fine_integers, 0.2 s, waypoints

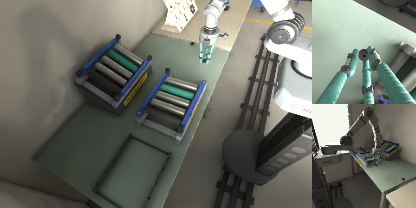R 517 -117 92, 1 -1 -100, -91 41 -1, 27. Base. Camera 333 737 799, 34 -49 -80, -88 -46 -10
51666,-11702,9213,-17078,26314,-143,2723,0,0,0

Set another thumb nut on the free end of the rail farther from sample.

50264,-6679,10113,-18903,25098,-33,1893,-1,-8,0
